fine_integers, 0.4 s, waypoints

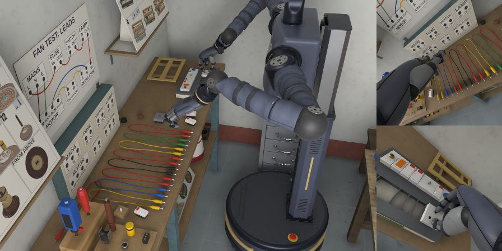R 419 -318 860, 2 -1 -100, 100 -7 2, 5, tips 14 32 123, 16 60 125, 6 43 74, -10 40 66, -21 39 60. L 377 391 1069, 0 0 -100, -100 0 0, 0, tips 64 -96 80, 23 -80 105, 5 -84 111, -13 -78 106, -31 -69 91. Base. Camera 136 1464 1947, 17 -76 -63, -98 -19 -3
41946,-31821,86049,22888,21299,137,489,1380,3187,12333,1561,6013,12479,634,4340,7413,-987,4009,6633,-2122,3884,5955,37681,39119,106910,-22211,22204,-51,0,6433,-9595,8001,2299,-8031,10478,473,-8416,11102,-1342,-7841,10608,-3137,-6879,9125,0,0,0

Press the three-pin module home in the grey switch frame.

41869,-31746,86392,22971,21321,-23,1127,1475,2424,12395,1509,6988,12496,638,4353,7375,-985,4012,6537,-2142,3943,5901,37983,38967,106915,-22219,22211,1,0,6484,-9584,7926,2286,-8096,10533,470,-8407,11097,-1338,-7827,10604,-3141,-6882,9120,11,0,8
